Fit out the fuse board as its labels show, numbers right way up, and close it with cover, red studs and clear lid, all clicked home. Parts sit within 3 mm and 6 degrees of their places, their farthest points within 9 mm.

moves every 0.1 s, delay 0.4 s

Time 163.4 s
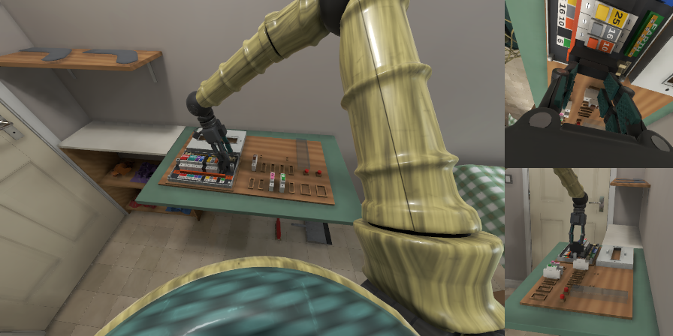C546 R474627393528596496513500599044e549503354 E488546

hold
hold
hold
R497500499500501500500
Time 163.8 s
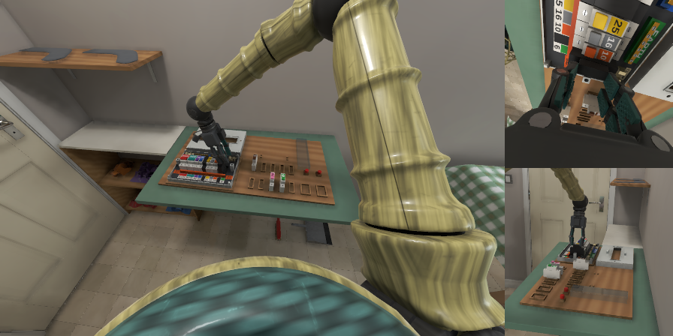C546 R473630393527596496513500599044e547506356 E488546

R495501499501501499500
R496502500
R498502500
R500502500
R500502500
R500504500
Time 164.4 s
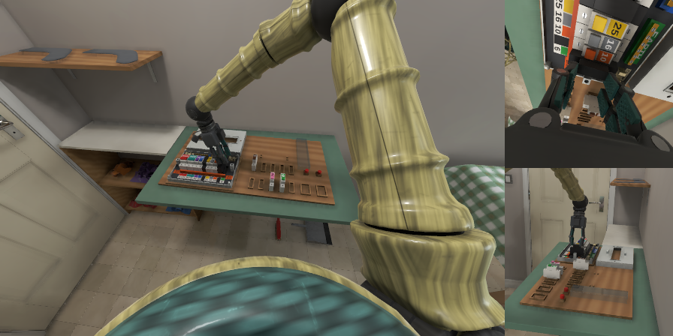C546 R472631393528596497513500599044e546506356 E488546

R500506500
R500506500
R500506500
hold
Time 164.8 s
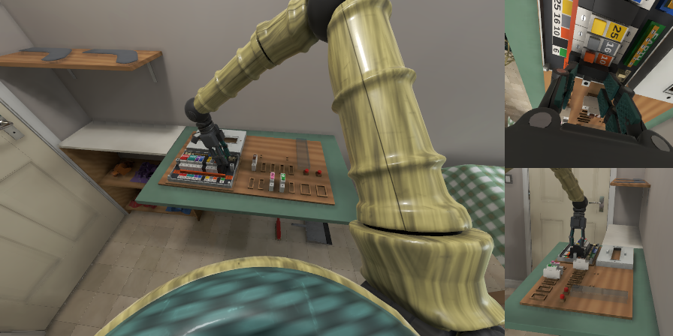C546 R472632393528596497513499599044e545506356 E488546

hold
hold
hold
R500501500
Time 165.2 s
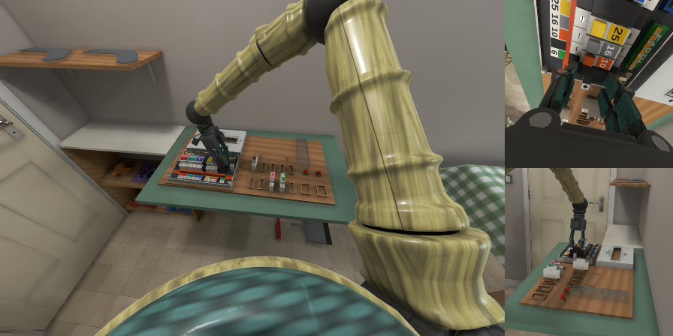C546 R472634393528596497513499599044e544507356 E488546

hold
R500502500
hold
hold
R500506500
R500510500
R500514500
R500517500
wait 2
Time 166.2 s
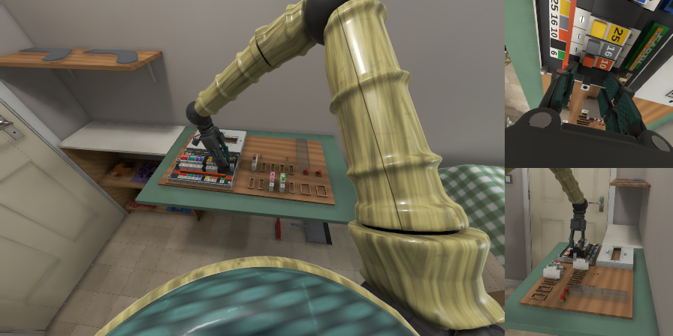C546 R472635394528596497513499599044e544508357 E488546

R500516500
R499516499
R499515499
R500510500e500506504
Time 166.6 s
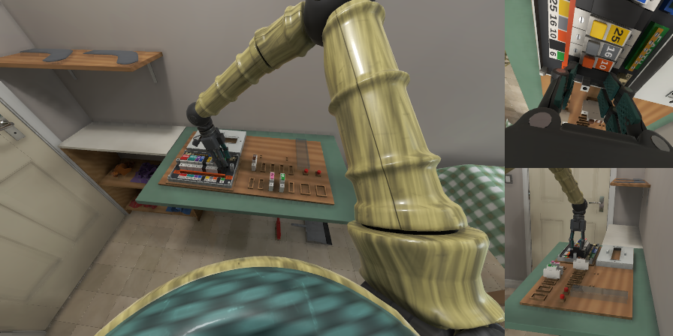C546 R472635394527596498513499599044e543508358 E488546

R499505499
R499502499
R500500500
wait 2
R499500499499500500510
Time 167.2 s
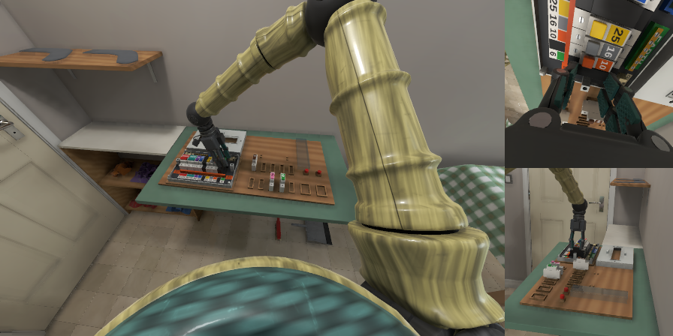C546 R472635394527596498514499599044e544508357 E488546

R499500499499500500508
hold
R500500500
hold
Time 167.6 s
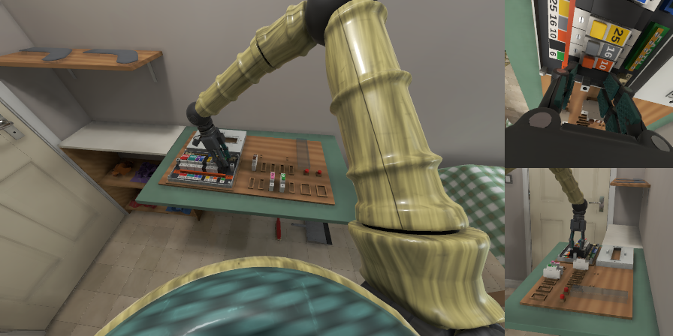C546 R472635393528596498514499599044e544508357 E488546

hold
R500495500
R502490499
R512488496
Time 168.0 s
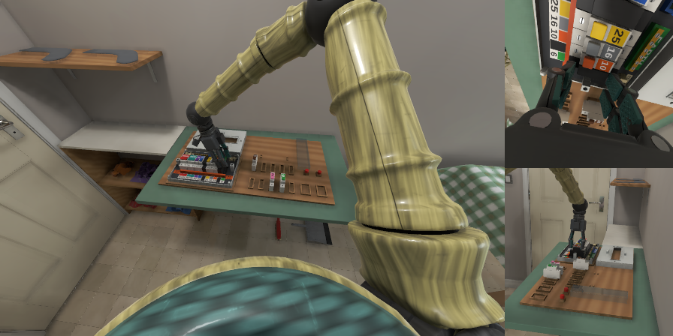C546 R472635393528596497514500599052e544508357 E488546

R524489492
R536493488e531486492
R544497484500500500508e537487492
R548498483e539487490
R548498483e539487489
